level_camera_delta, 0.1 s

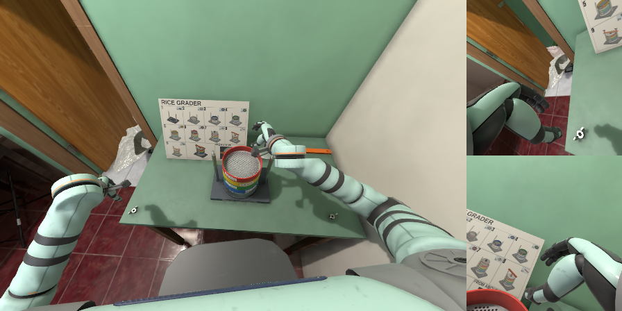R 78 415 413, -43 78 46, 16 -43 89, 51, tips 12 7 105, 18 71 106, 3 71 105. L -402 504 224, 0 100 0, 68 0 -73, 36, tips 13 -15 105, 17 -63 105, 4 -64 105. Base. Head -5 49. Camera 672, 0 79 61, 100 0 0

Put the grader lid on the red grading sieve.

R499500501500500500501t500500500i500500500m500500500 L499501501500500500499t500500499m500500500 B507470536
